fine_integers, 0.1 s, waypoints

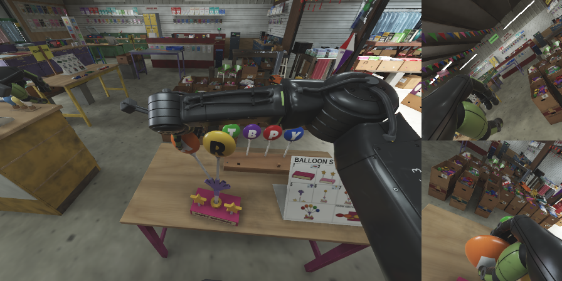R 476 128 398, 17 13 -98, 97 -19 15, 40, tips 15 17 125, 21 72 125, 4 72 125, -12 71 122, -28 69 109. L 520 584 520, 63 14 -76, -75 -16 -64, 22, tips 16 -28 125, 24 -65 126, 6 -66 125, -10 -40 66, -21 -39 60. Base. Camera 108 11 699, 77 6 -63, 8 -100 0
47570,12785,39787,23876,19975,3445,4001,1499,1687,12453,2101,7187,12529,364,7189,12539,-1224,7112,12172,-2799,6873,10919,51964,58396,51977,-19735,15899,-5805,2217,1551,-2843,12453,2359,-6544,12572,640,-6575,12534,-964,-3993,6616,-2107,-3876,5989,0,0,0

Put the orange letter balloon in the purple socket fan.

47506,12502,39186,23873,19970,3641,2538,1541,2560,12344,2117,6704,12437,378,7167,12461,-1235,6905,12151,-2748,6936,10918,51961,58388,51989,-19769,15937,-5739,2222,1551,-2800,12449,2354,-6624,12577,638,-6580,12531,-970,-3997,6589,-2085,-3870,5989,9,50,-7
